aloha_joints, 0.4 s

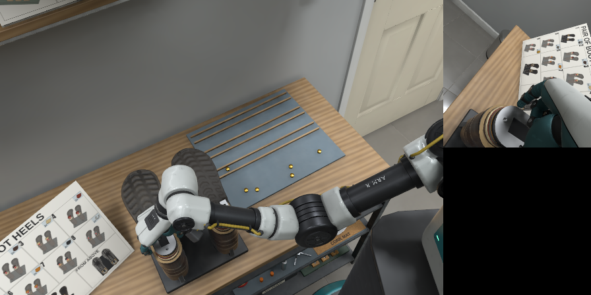R joints 53 -10 69 1 -92 -21, 642 -130 1032, -9 -11 -99, 90 42 -13, 47, tips 15 5 124, 15 90 125, 6 44 72, -10 41 64, -22 40 56. Torso joints 401. Base. Camera 442 268 1956, 4 -59 -81, -100 3 -7
[0.917, -0.167, 1.208, 0.011, -1.609, -0.358, 0.49, 0.015, 0.005, 0.124, 0.015, 0.090, 0.125, 0.006, 0.044, 0.072, -0.010, 0.041, 0.064, -0.022, 0.040, 0.056, 0.401, 0.000, 0.000, 0.000]

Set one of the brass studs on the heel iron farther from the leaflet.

[0.950, -0.169, 1.225, 0.012, -1.654, -0.351, 0.52, 0.016, 0.002, 0.124, 0.015, 0.092, 0.126, 0.006, 0.044, 0.074, -0.010, 0.041, 0.066, -0.022, 0.040, 0.059, 0.401, 0.000, 0.000, 0.000]
